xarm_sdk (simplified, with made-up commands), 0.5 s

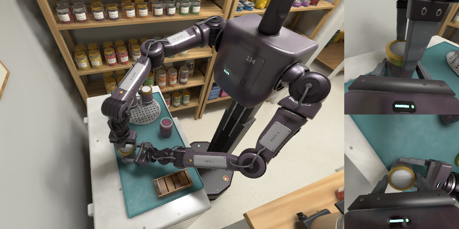R 604 -119 974, 0 0 -100, -81 59 0, 73. L 603 -117 926, 63 -70 -34, -74 -67 0, 75. Base. Camera 684 316 1729, -39 -51 -77, -83 55 7
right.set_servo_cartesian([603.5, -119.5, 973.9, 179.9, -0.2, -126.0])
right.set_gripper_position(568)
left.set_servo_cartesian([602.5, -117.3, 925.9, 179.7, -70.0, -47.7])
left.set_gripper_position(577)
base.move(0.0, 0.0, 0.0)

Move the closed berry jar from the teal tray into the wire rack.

right.set_servo_cartesian([604.5, -119.2, 974.5, 180.2, 0.2, -161.0])
right.set_gripper_position(495)
left.set_servo_cartesian([602.4, -117.4, 925.8, 180.1, -70.0, -48.2])
left.set_gripper_position(499)
base.move(0.0, 0.1, 0.0)
